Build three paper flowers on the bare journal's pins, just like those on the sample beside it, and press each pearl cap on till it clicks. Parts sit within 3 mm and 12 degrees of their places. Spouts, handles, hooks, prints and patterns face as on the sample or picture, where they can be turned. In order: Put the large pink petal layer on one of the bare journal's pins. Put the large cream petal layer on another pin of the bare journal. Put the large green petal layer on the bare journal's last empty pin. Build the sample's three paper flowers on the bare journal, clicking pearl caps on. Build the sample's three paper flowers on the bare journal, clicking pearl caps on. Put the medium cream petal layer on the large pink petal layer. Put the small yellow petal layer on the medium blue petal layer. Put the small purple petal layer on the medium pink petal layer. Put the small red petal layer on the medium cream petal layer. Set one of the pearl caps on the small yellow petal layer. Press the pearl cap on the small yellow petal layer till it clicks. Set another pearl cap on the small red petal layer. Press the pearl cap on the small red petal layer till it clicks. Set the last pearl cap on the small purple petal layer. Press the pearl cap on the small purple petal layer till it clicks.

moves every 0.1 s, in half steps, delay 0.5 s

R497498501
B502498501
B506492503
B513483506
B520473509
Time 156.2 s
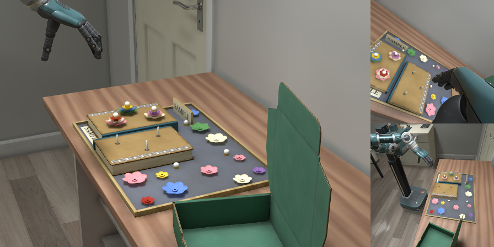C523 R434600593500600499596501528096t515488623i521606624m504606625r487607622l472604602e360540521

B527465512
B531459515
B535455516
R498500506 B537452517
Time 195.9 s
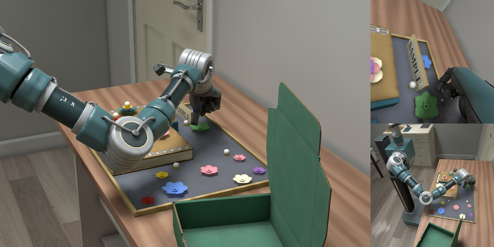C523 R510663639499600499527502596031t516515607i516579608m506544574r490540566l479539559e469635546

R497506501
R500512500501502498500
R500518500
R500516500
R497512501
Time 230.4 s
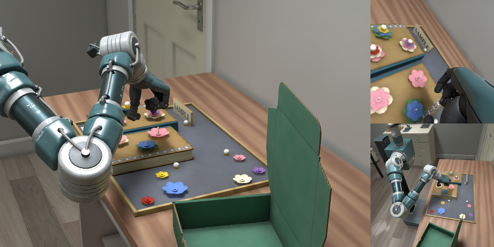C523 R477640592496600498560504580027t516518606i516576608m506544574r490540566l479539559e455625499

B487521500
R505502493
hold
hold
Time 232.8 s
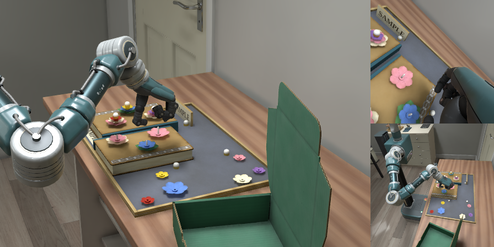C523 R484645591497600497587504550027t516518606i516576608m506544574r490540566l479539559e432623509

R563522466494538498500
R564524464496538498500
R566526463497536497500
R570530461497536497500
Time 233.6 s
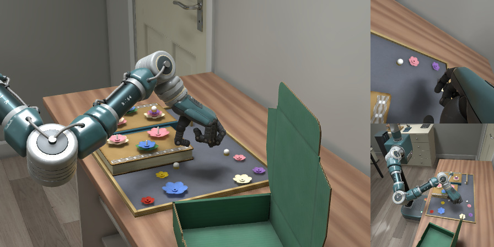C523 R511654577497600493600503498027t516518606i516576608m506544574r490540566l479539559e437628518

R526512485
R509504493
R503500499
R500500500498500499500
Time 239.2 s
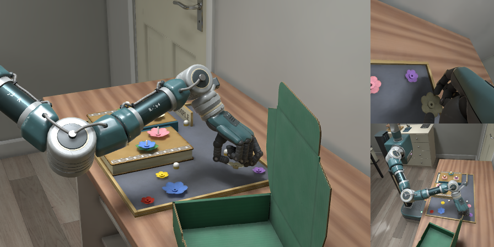C523 R529660570498600492595500468020t516522606i517571608m506544573r490541565l479539559e443629529

hold
hold
hold
hold
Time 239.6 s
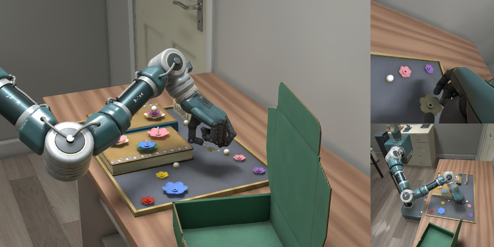C523 R514654583498600495597500474020t516522606i517571608m506544574r490541566l479539560e441631530

hold
hold
hold
hold
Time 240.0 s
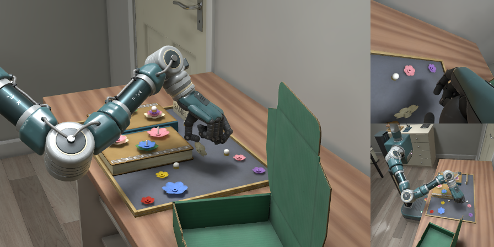C523 R513654584497600495597501475020t516522606i517571608m506544574r490541566l479539560e442632530

hold
hold
hold
hold
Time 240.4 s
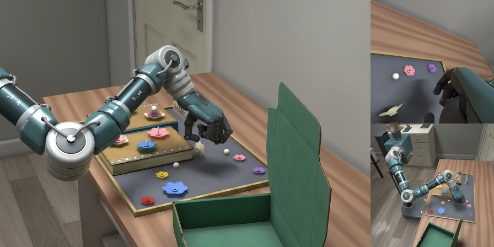C523 R513654584497600495597501475020t516522606i517571608m506544574r490541566l479539560e442632530

hold
hold
hold
hold
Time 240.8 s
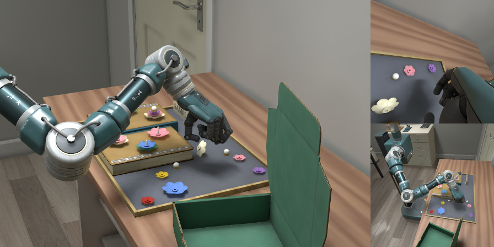C523 R513654584497600495597501475020t516522606i517571608m506544574r490541566l479539560e442632530

hold
hold
hold
R496502514501504498500t501501500i500499500
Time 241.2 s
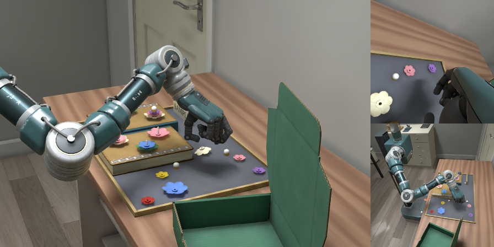C523 R513654584497600495597501475020t516522606i517571608m506544574r490541566l479539560e442632530

R495504526501508498500t501505500i500495500
R494510539501516498500
R494516543502524496500i501495500
R494522550503530497500t500502500i500496500
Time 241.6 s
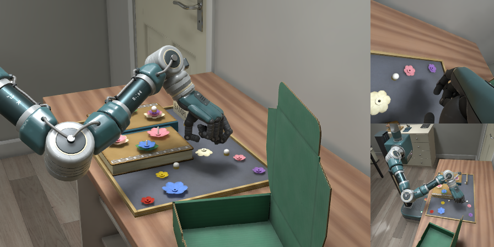C523 R513654584497600495597501475020t516522606i517571608m506544574r490541566l479539560e442632530

R493524551503532497500
R494524550503530497500t500502500i500498500
R494524543502524496500t500499499
R495520531501514498500t500504498i501494498m500500498r500500498l500500499
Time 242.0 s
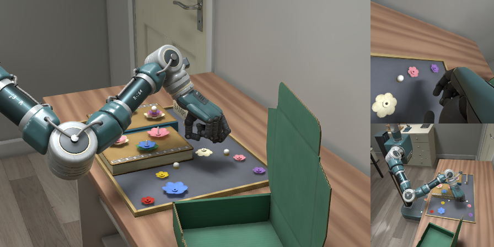C523 R513655588498600496595501469015t517526606i517568608m506544574r490541566l479539560e443633534

R496512518501506498500t501500500i500499500m500500501r500499500l501500500
R497504507t501504499i501496498m500500499r500500499l500500499
R498502504t500500501i499503501m500500501r500500501l500500501
R497500503500500500500
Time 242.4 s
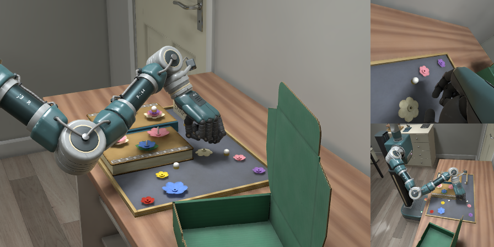C523 R512660599499600499586500450011t517528607i518564608m506544574r490541566l479539560e444637547

hold
R497498501i500501500
hold
R498500499
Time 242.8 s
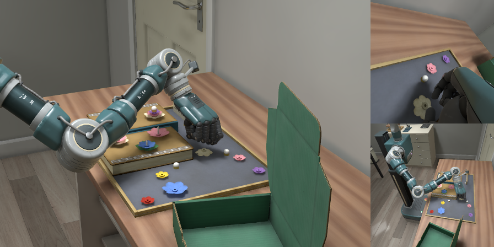C523 R512663603501600500583499444007t518530606i518561607m506543574r490540566l479539559e444639552

R498508499
R498516499
R497522501
R497520501
R497514501
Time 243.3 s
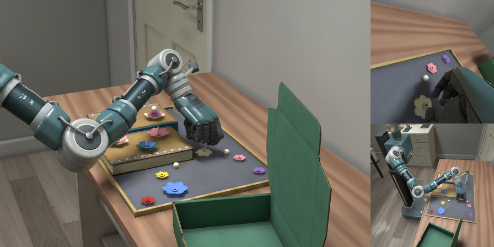C523 R512664603500600500583500444008t517530606i518564608m506543574r490540566l479539560e444639552

R497506501
hold
hold
Rt500501500i500499500
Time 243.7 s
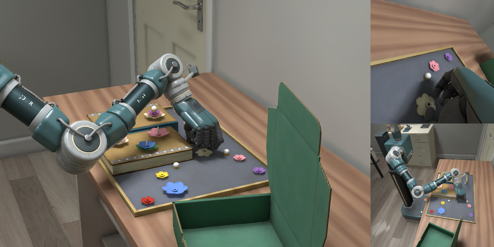C523 R512667603500600500583500444008t517530606i518564608m506543574r490540566l479539560e443640552

Rt500503499i500497499m500500499r500500498l500500498
Rt500501500i500499500m500500501r499500500l500500499
Rt500503499i500498499m500500499r500500499
Rt500501501i500499501m500500501r500500501l500500501
Rt500501500i500498500m500501500r501500500l501500500
Rt500500501m500500501r500500501l501500501
Rt500500499
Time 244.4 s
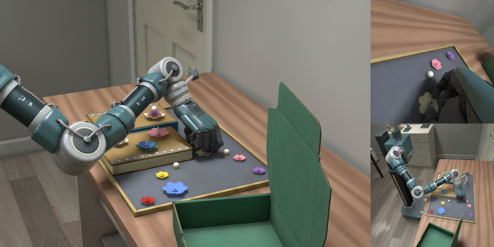C523 R512669603500600500583500444006t517532606i518562607m506543573r490540565l478539559e443641552

Rt500503499i500497499m500500498r499500498l500500498
Rt500499500i500499500m499500500r499500500l500500499
Rt500502499i500498499m500500499r500500499
Rt500500501i500500501m500500501r500500501l500500501
Rt500504501i500497501m500500501
Rt500501500i500499500
Rt500501500i500498500
Rt500500499i500498499
Rt501503498i501496498m500500498r500500498l501500498
Rm500500497r500500497
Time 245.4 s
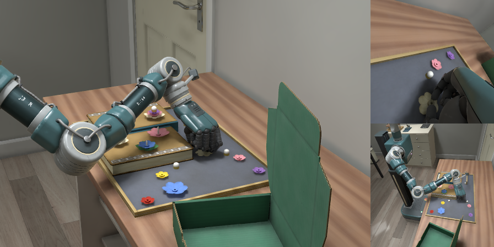C523 R512669603500600500583500444001t518535605i518559607m506543573r490540565l479539559e443641552

Ri501496498m500500497l501500497
R497494501m500500497r500500497
R497488501m500500497r500500497l501500497
R497478501m500500497
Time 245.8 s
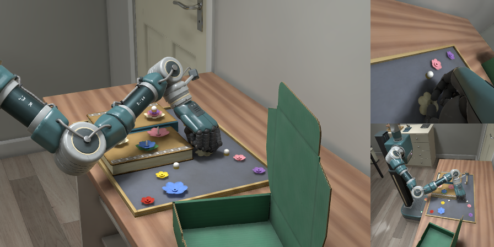C523 R512669603500600500583500444000t517536606i518558608m506543574r490540566l478539559e443641552

R497474501m500500497r500500497l500500498
R497472501
R499478502m500501498r500501498l500501499
R500486500e507490499
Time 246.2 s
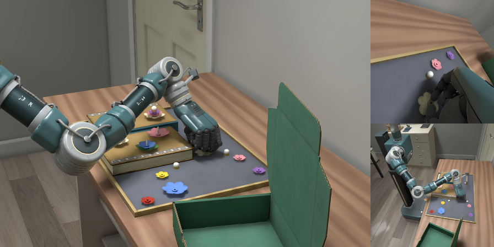C523 R512668603500600500583500444000t518535606i519557608m506543570r490540563l479539556e443641552

Re505492498
Rm500501499r500501499l500501499
hold
hold
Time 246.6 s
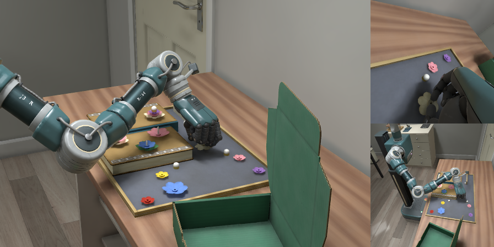C523 R512664603501600500583499444000t518535606i519557608m506543567r490540559l479539554e444640552

R487486494502500501500
R477472488504496500500
R465460476512488498500
R455456467518482499500
R452462464522476499500
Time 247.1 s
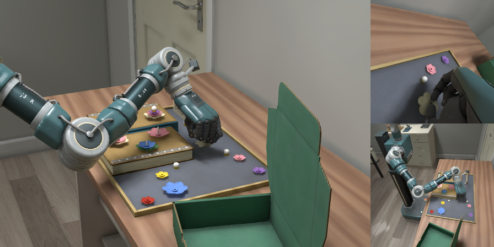C523 R512662603500600500583500444001t518535606i519557608m506545565r490541558l478541552e445638552

R455472467527474499500
R459482469528472497500
R461486470528472497500e448498414
R463490471528474497500
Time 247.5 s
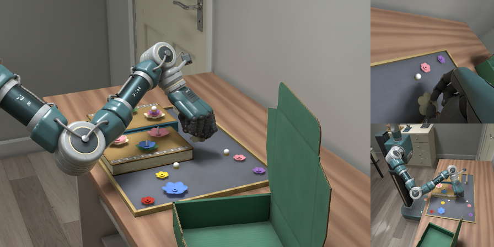C523 R507657600501600505586502449001t518535606i519557608m506545565r490541558l478541552e443638547

R464494471527474499500
R464498473527472499500
R464500473528472497500
R464502471528474497500
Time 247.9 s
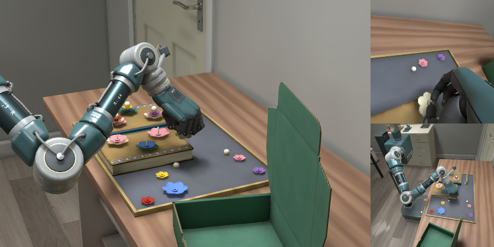C523 R499652593499597523594509466001t518535606i519557608m506545565r490541558l478541552e435640530

R464504471528474497500
R465508474527472499500
R465512474527472499500
R464514471528474497500
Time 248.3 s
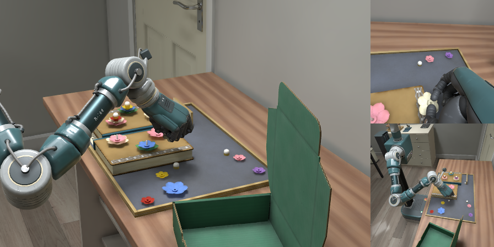C523 R491650588494591541598512487001t518535606i519557608m506545565r490541558l478541552e424639514

R463518471528474497500
R461524470528474497500
R458530471528474497500
R454540469523476497500
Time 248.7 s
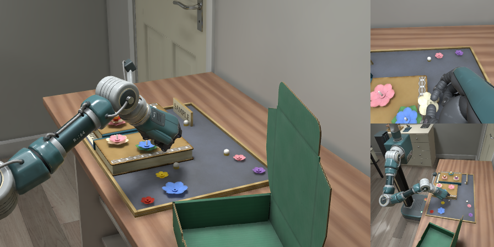C523 R484651583486582556599511509001t518535606i519557608m506545565r490541558l478541552e409639503

R454546469519478497500
R466540479512486498500
R479526489506492501500
R489512495
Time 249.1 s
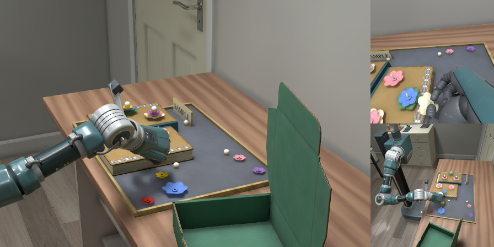C523 R477655577476570567596505529001t518535606i519557608m506545565r490541558l478541552e395643501

R494506498
hold
hold
hold
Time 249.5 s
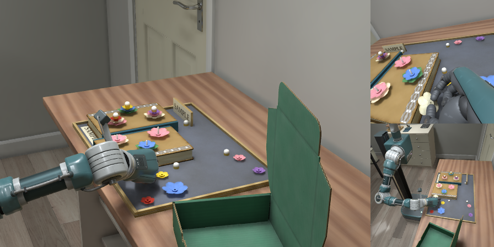C523 R469663571468562572591500540001t518535606i519557608m506545565r490541558l478541552e385648504

hold
R496500509
R493500517
R491498520
R490498518
R493500512
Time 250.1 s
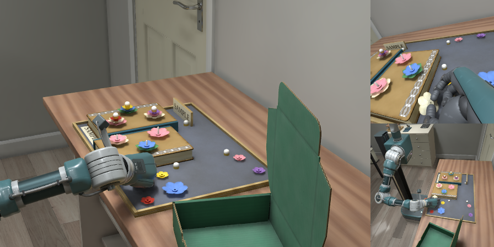C523 R468664571467561572591500541001t518535606i519557608m506545565r490541558l478541552e384649504

R494500508
hold
R498498504
hold
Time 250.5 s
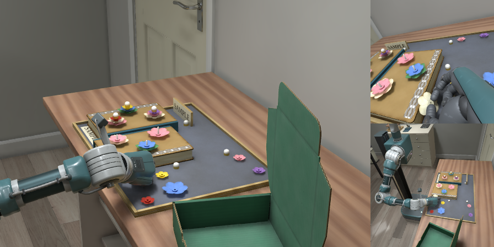C523 R467664573467562572591500541001t518535606i519557608m506545565r490541558l478541552e384649505

hold
R497500503i500498499r500501499
Rt500501500i500499500r500501500
Rt500499500i500501500r500499500
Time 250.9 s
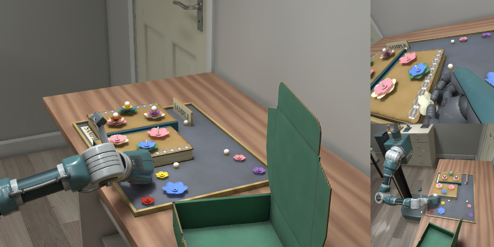C523 R466664575467561572591500541001t518535606i519557608m506545565r490541558l478541552e383650505

R499500502t500498500r500499500
Rt500497501i500503500
Rt500497500i500503500
hold
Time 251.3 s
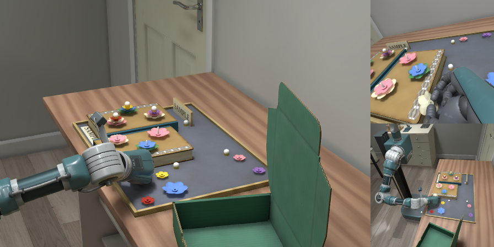C523 R466664575467561572591500541001t518535606i519557608m506545565r490542558l478541552e383650505

hold
Ri500502500m500499502r500500502l500500501
Ri499501500m500499505l500499504
Rt500499500i499502500m500499507r499501504
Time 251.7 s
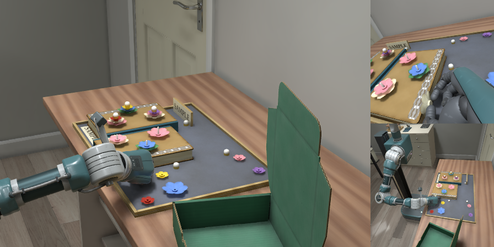C523 R466665575467561572591500541004t518533606i519559608m506545565r490541558l478541552e383650505

R499500497m500500506r500500504l500500502
R500500496m500499503r500500504l500500502
R501498492m500500502r500500502
R503496488m500500502r500500502
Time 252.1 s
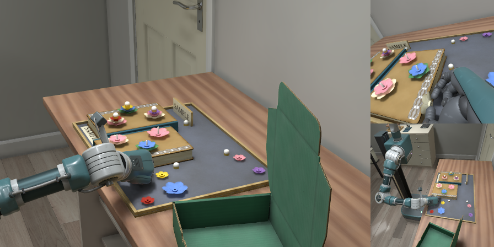C523 R466665575467561572591500541006t518532606i519561608m506544566r490541559l478541553e383650505

R505496483l500500502
R509496480
R511492474r500499501l501500501
R512484472r500499501
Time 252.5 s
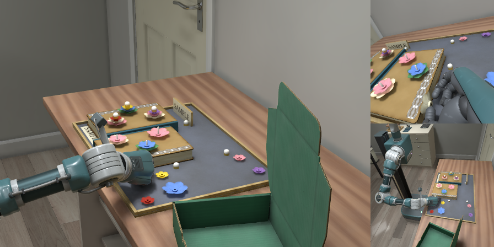C523 R467665574467561572591500541007t518531606i518563608m506543573r490541563l478540557e383650505

R508468477l501499501
R505456485499500497500
R501466494
R498486499500500500500
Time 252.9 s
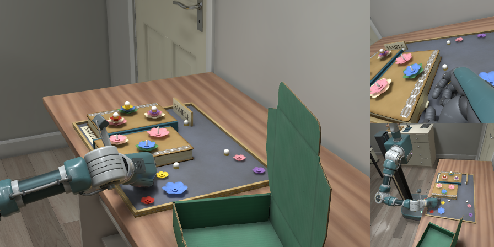C523 R468664570467561572591500541007t518531606i518563608m506543574r490541565l478540559e384649504

hold
hold
hold
hold
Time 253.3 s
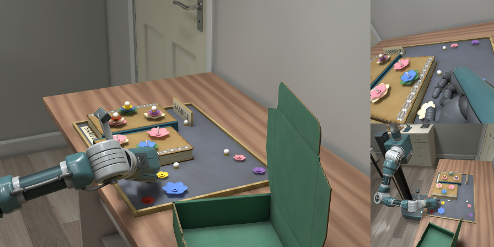C523 R470658566468562571591500541007t518531606i518563608m506543574r490540566l479539560e386646502

R499500502
hold
R499500502
hold
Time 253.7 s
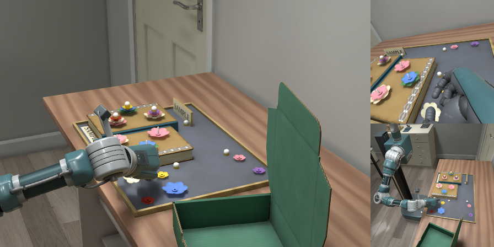C523 R470657566467562572591500541007t518531606i518563608m506543574r490540566l479539560e386646502

hold
hold
hold
hold
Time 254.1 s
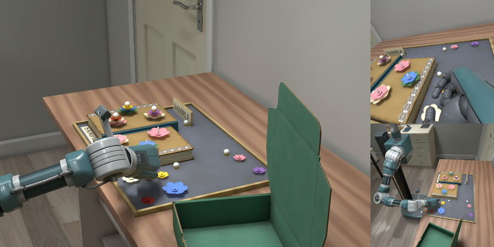C523 R470657566467562572591500541007t518531606i518563608m506543574r490540566l479539560e386646502

hold
hold
hold
hold
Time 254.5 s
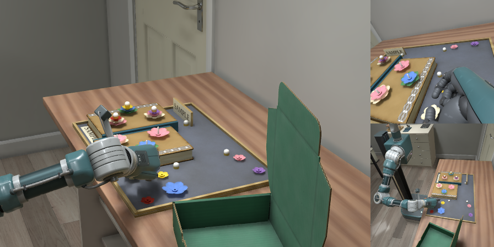C523 R470657566467562572591500541007t518531606i518563608m506543574r490540566l479539560e386646502

hold
hold
hold
hold
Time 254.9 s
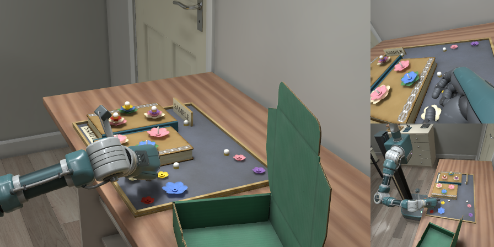C523 R470657566467562572591500541007t518531606i518563608m506543574r490540566l479539560e386646502

hold
hold
hold
hold
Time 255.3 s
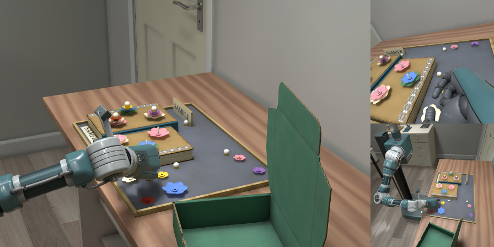C523 R470657566467562572591500541007t518531606i518563608m506543574r490540566l479539560e386646502

hold
hold
hold
hold
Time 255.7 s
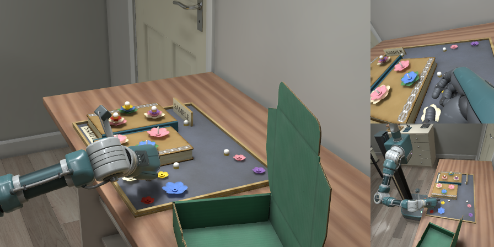C523 R470657566467562572591500541007t518531606i518563608m506543574r490540566l479539560e386646502

hold
hold
hold
hold
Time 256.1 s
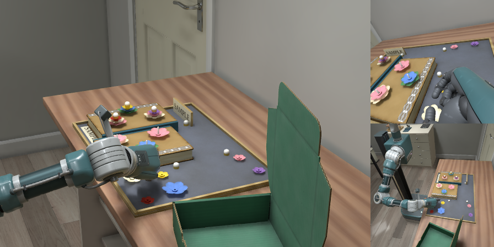C523 R470657566467562572591500541007t518531606i518563608m506543574r490540566l479539560e386646502

hold
hold
hold
hold
